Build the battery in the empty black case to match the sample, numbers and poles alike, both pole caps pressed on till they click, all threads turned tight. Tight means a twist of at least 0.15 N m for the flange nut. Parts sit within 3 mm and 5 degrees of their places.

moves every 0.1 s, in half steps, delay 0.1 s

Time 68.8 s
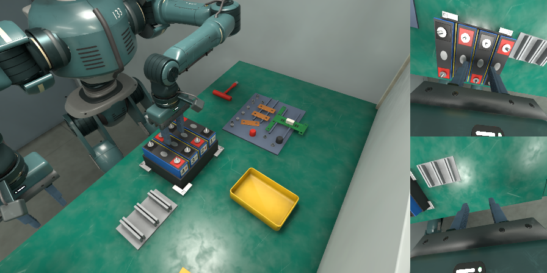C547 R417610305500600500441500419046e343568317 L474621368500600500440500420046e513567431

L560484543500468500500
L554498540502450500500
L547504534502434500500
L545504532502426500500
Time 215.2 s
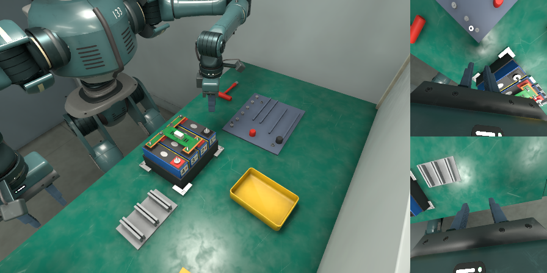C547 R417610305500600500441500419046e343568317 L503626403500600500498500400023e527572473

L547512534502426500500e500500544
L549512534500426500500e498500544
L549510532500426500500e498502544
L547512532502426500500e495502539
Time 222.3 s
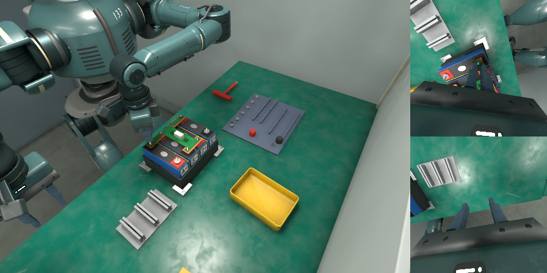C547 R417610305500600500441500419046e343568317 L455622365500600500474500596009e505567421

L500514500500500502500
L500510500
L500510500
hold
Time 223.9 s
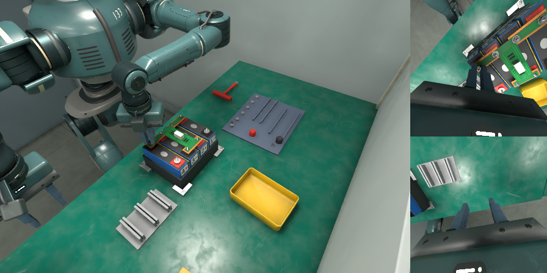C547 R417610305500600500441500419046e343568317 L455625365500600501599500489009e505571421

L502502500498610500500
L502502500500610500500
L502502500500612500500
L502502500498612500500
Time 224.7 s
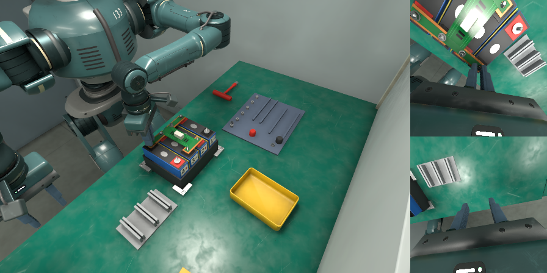C547 R417610305500600500441500419046e343568317 L455625364501600499477500403009e505572421

L500500500500612500500
L500500500500610500500
L500500500500610500500
L500500500500612500500
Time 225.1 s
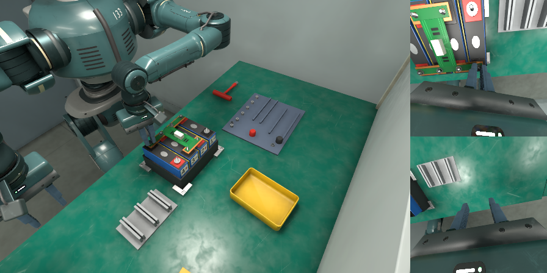C547 R417610305500600500441500419046e343568317 L455625364500600499412500453009e505572421

L500500500500612500500
L500500500498612502500
L500500500498602502500
L500500500500562500500
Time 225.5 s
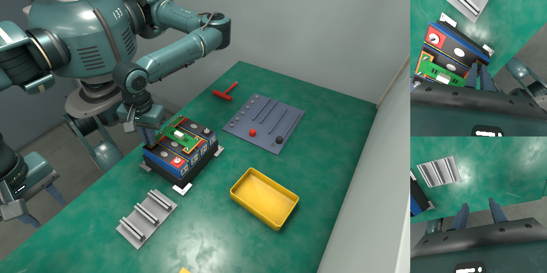C547 R417610305500600500441500419046e343568317 L455625364499600499406500535009e505572421

hold
L500500500500504500500
hold
hold
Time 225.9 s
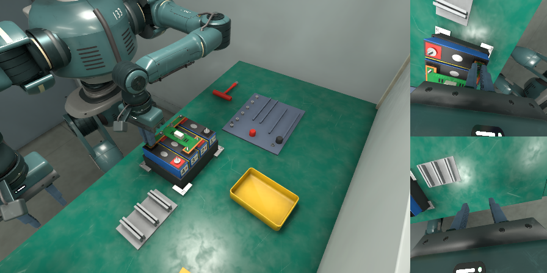C547 R417610305500600500441500419046e343568317 L455625364500600499415500552009e505572421

L500500500500498500510
L500500500500500500507
L500500500500500500500
hold
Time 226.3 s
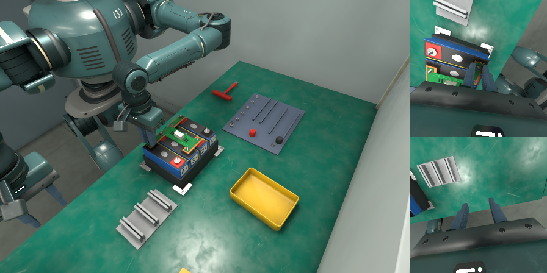C547 R417610305500600500441500419046e343568317 L455625364500600499415500552016e505572421

L500500500500492500500
L500500500500452500500
L500500500500408500500
L502500500502390500500
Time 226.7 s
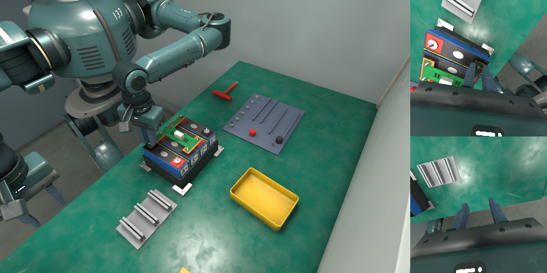C547 R417610305500600500441500419046e343568317 L455625364500600499404500529016e505572421

L502500500502386500500
L500498500500386500500
L500498500500386500500
L500500500500386500500
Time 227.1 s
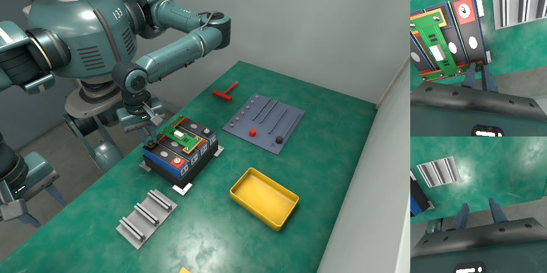C547 R417610305500600500441500419046e343568317 L455625364500600499416500445016e505572421

L500500502502388500500
L500500502502386500500
L500500500500386500500
L500500500500386500500
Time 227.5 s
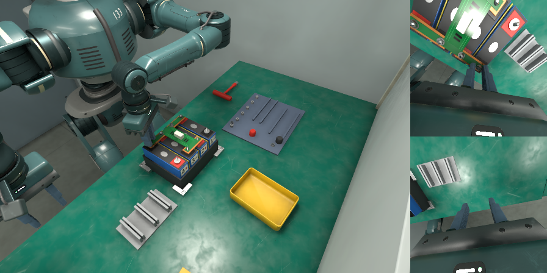C547 R417610305500600500441500419046e343568317 L455625365501600500477500403016e505572421

L500500500500386500500
L500500500502388500500
L500500500502384500500
L500500500500384500500
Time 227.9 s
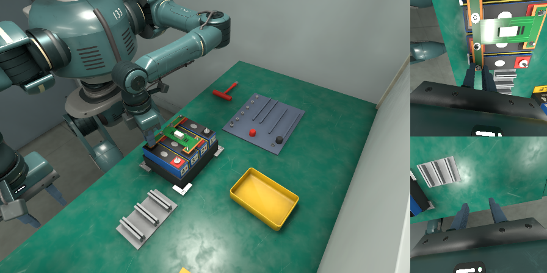C547 R417610305500600500441500419046e343568317 L455625365500600500568500427016e505571421

L500500500500388500500
L500500500502388500500
L500500500502386500500
L500500500502386500500
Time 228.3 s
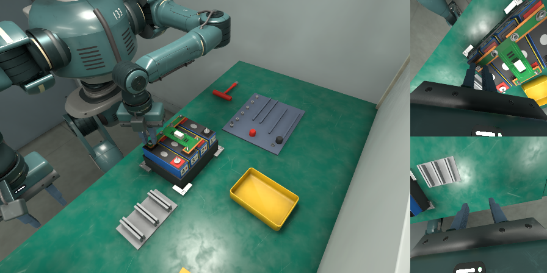C547 R417610305500600500441500419046e343568317 L455625365500600500600500505016e505571421

L500500500502384500500
L500500500500386498500
L500500500500386498500
L500500500502386500500
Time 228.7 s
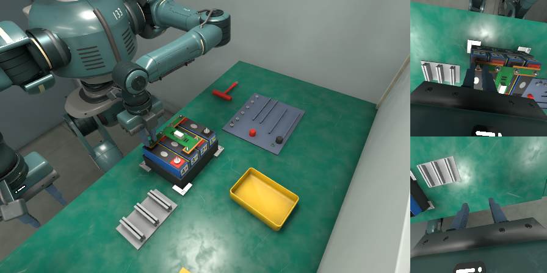C547 R417610305500600500441500419046e343568317 L455625365500600500568500573016e505570421

L500500500502394500500
L500500500500434500500
L498500500500478500484
hold
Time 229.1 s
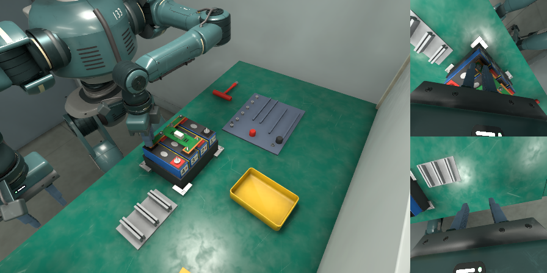C547 R417610305500600500441500419046e343568317 L455625365500600500502500600016e505569421

hold
hold
L500500500500508500500
L500500500500548500500
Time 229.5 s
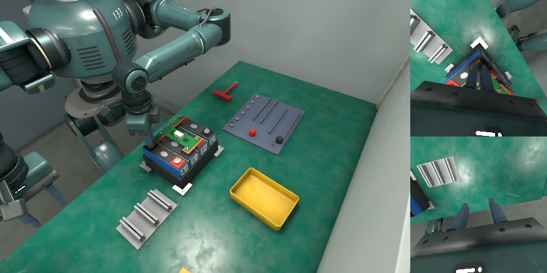C547 R417610305500600500441500419046e343568317 L455625364500600500502500600009e505569421

L500500500498592500500
L500500500498610500500
L500500500500612500500
L500500500500614500500
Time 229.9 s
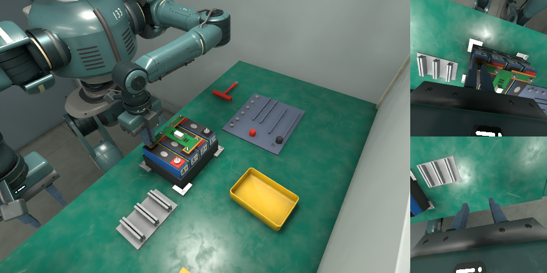C547 R417610305500600500441500419046e343568317 L455625364500600500565500576009e505570421

L500500500498614502500
L500500500498614502500
L500500500500614500500
L502500500500614500500
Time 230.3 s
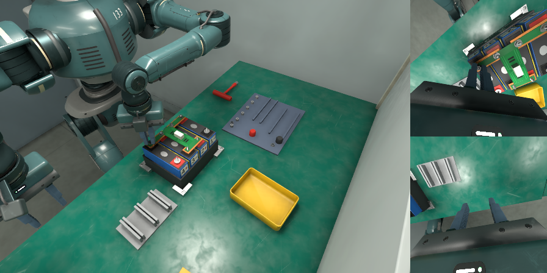C547 R417610305500600500441500419046e343568317 L455625364500600500600500499009e505571421

L502500500498614500500
L502500500498614500500
L502500500500614500500
L502500500500614500500
